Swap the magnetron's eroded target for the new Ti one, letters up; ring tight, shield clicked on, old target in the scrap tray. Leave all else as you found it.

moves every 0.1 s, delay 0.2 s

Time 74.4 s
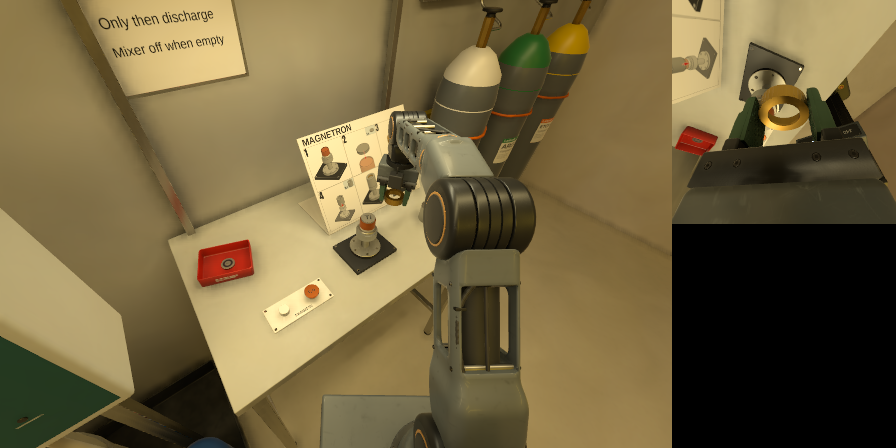C544 R536619391501600501595500469050e539556307 E501544

R480510488500491500500
R491512495500496500500
R498510499
R500503500
hold
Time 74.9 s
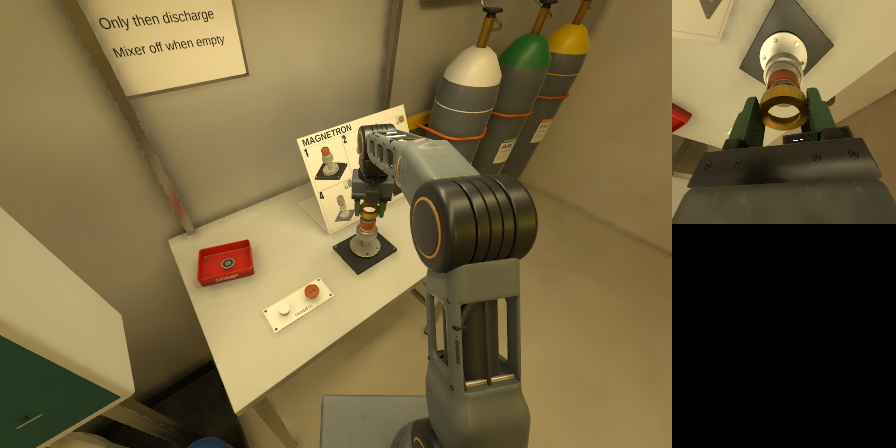C544 R521623383500600500600500492050e535552301 E501544

hold
R500505500
R500509500
R500510500
R500507500
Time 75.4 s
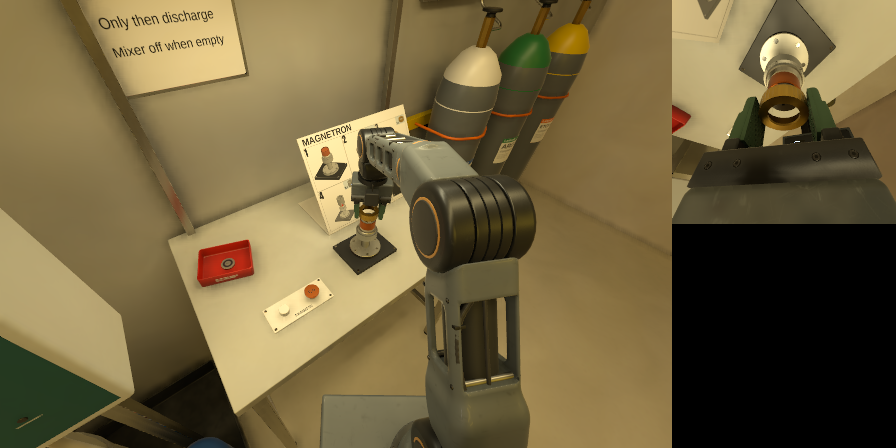C544 R521625383500600500600500492050e534553302 E501544

R500506500
R500506500
R500505500
hold
hold
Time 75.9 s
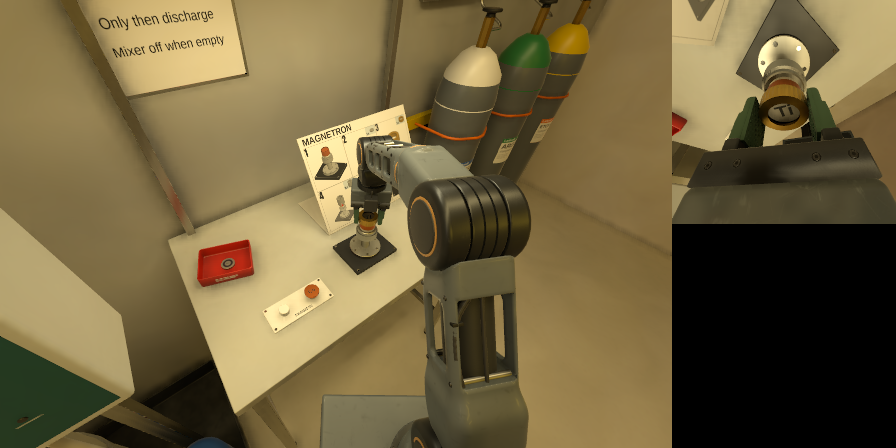C544 R521629383500600500600500492050e534553303 E501544

R500502501500523500500
R500502501500546500500
R500502501500555500500
R500502501500556500500
R500502500500556500500
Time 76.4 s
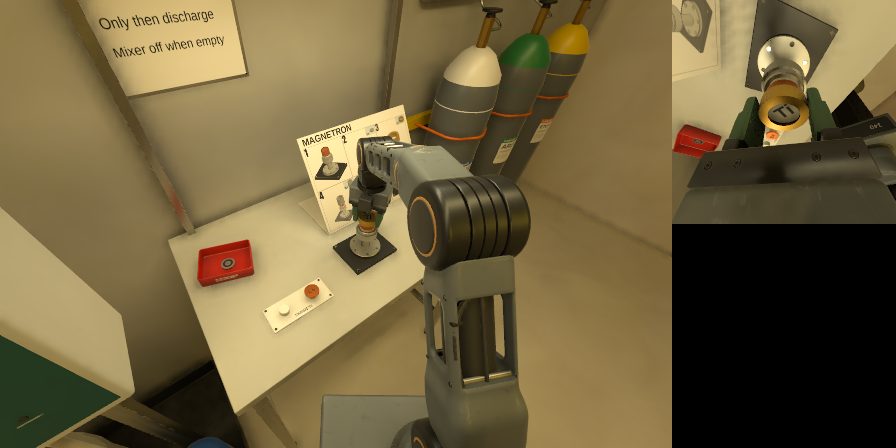C544 R521629383500600500587500451050e534553303 E501544

R500502500500556500500
R500502500500556500500
R500502500500557500500
R500502500500556500500
R500501500500556500500
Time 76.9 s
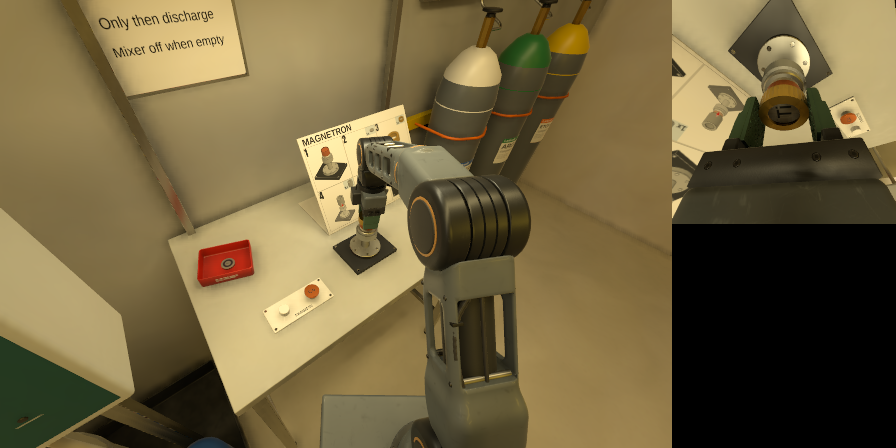C544 R521629383500600500502500400050e534553303 E501544

R500501500499556500500
R500501500499557500500
R500501500500556500500
R500501500500556500500
R500501500499556500500
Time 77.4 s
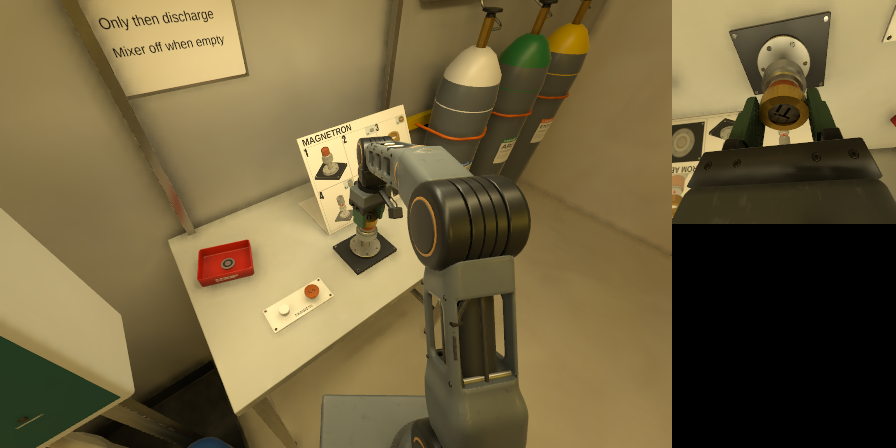C544 R521629383500600500415500448050e534553303 E501544

R500501500499556500500
R500501500500556500500
R500501500500556500500
R500501500500555500500
R500501500500556500500
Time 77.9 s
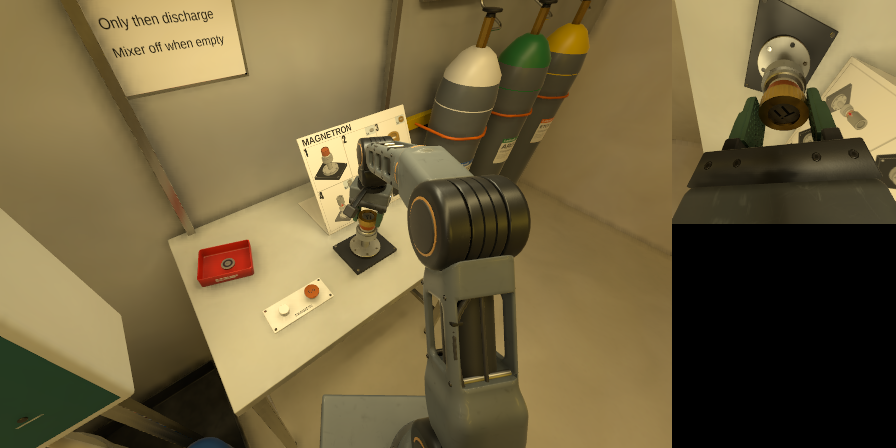C544 R521629383500600500411500546050e534554303 E501544

R500501500500556500500
R499501500499556500500
R499501500499556500500
R499501500499555500500
R499501500499556500500
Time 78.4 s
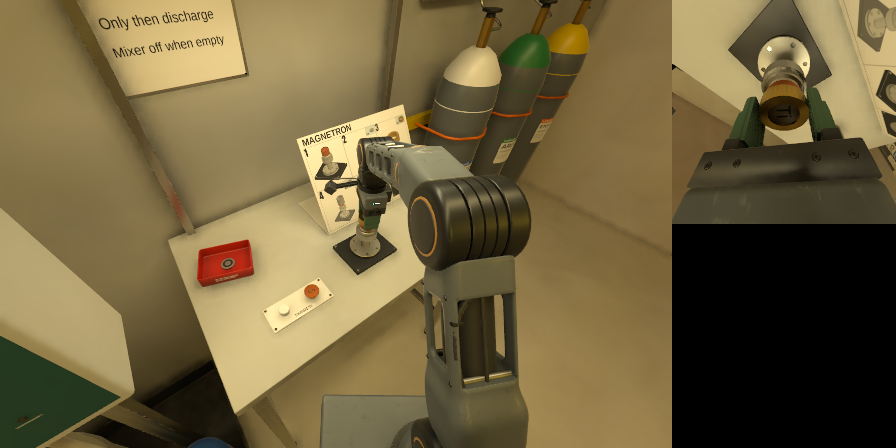C544 R521629383500600500495500600050e534553303 E501544

R499501500499556500500
R499501500499556500500
R500501500499552500500
R500501500499532500500
R500501501500512500500
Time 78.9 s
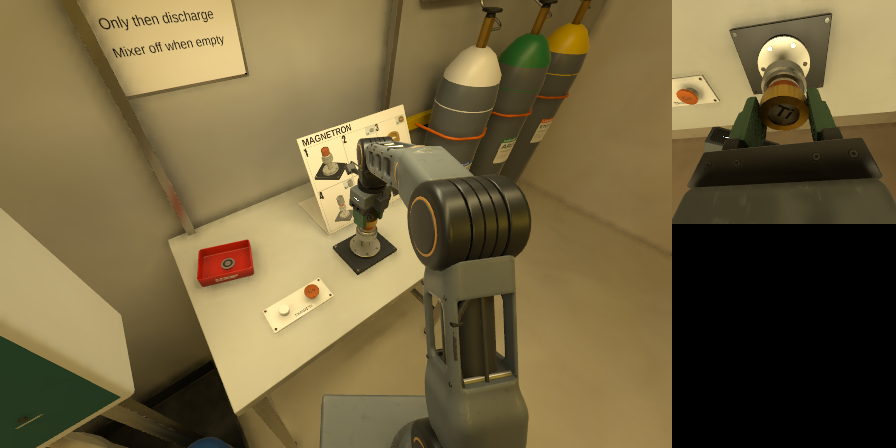C544 R521629383500600500583500555050e534553303 E501544

hold
hold
R500500500500500500500
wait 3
R500500500500500500510
R500500500500500500508
hold
hold
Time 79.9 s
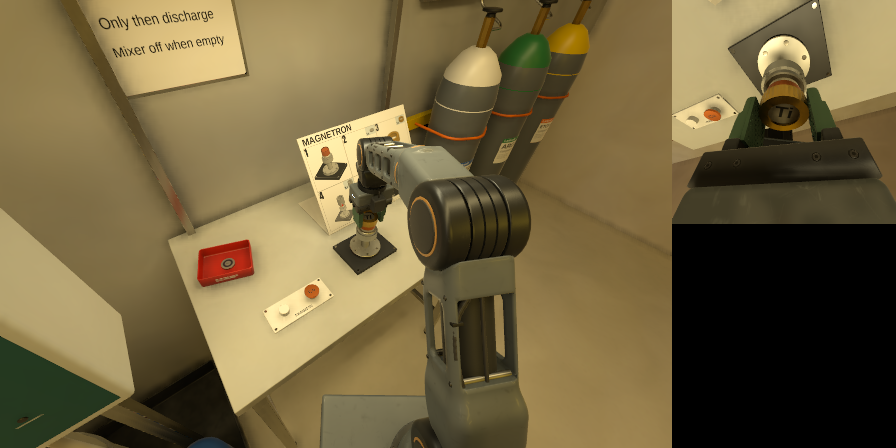C544 R521629383500600500593500538050e534553303 E501544

hold
hold
R500500500500498500500
R500500501500481500500
R500501501500459501500
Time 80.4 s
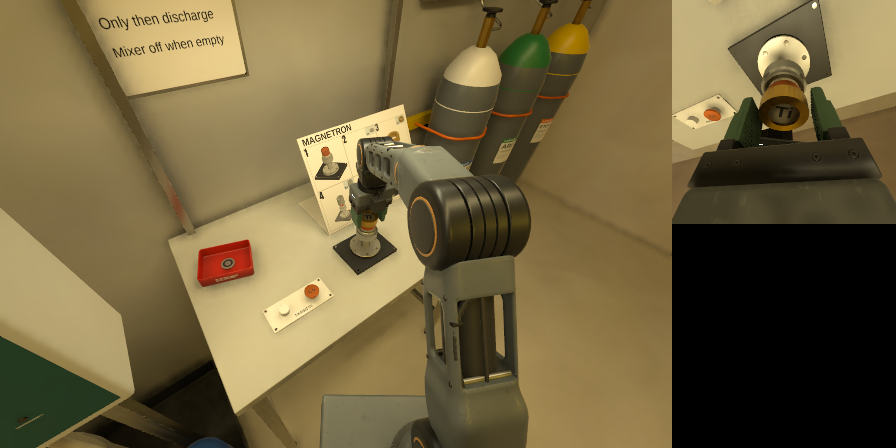C544 R521629383500600500593500538058e534553303 E501544

R500501500500447501500
R500500500500444500500
R500499500500444500500
R500500500500444500500
R500500500500444500500
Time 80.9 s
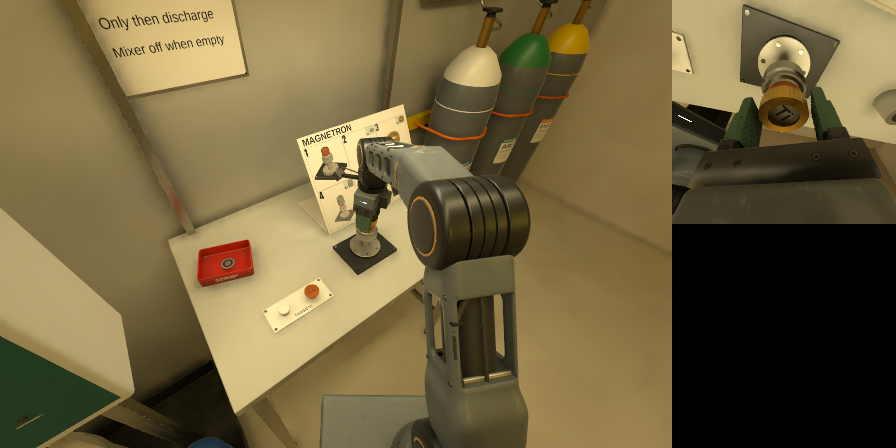C544 R521629383500600500536500593058e534554303 E501544

R500500500500445500500
R500500500500444501500
R500500500500445501500
R500500500500444500500
R500500500500444500500
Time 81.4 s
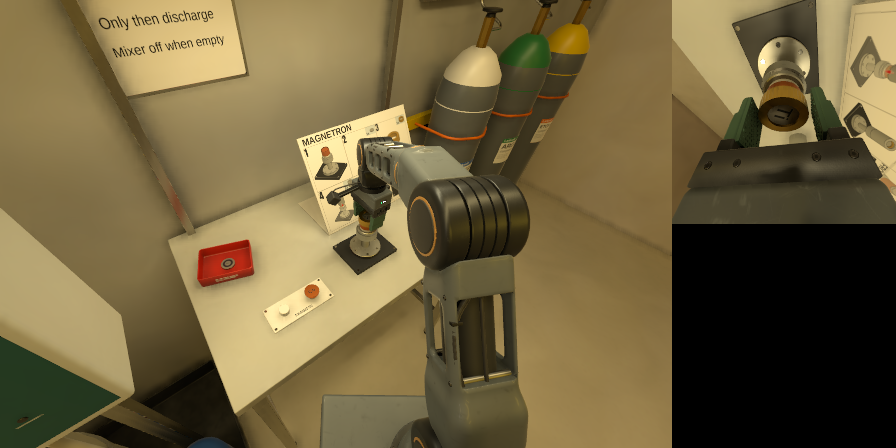C544 R521629383500600500438500578058e534554303 E501544

R500500500500444500500
R501500500500445500500
R500500500500444500500
R500500500500444500500
R500500500500444501500
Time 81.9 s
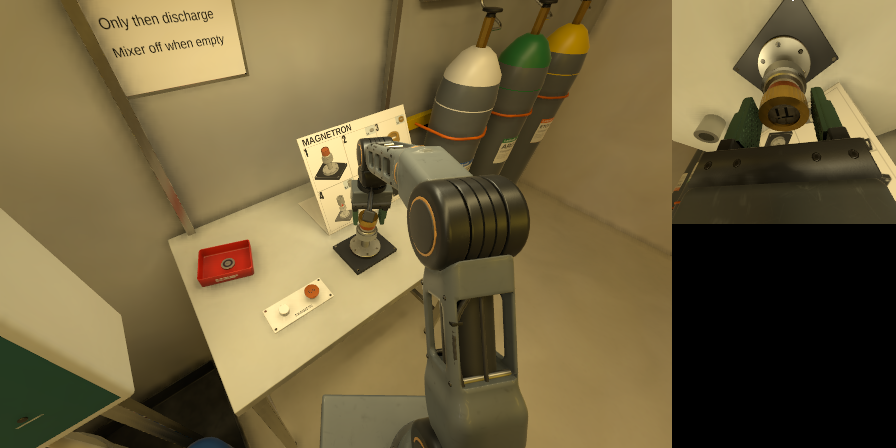C544 R521629383500600500401500486058e534554303 E501544

R500499500500443501500
R500499500500444500500
R500500500500444500500
R500500500500444500500
R500500500500444500500
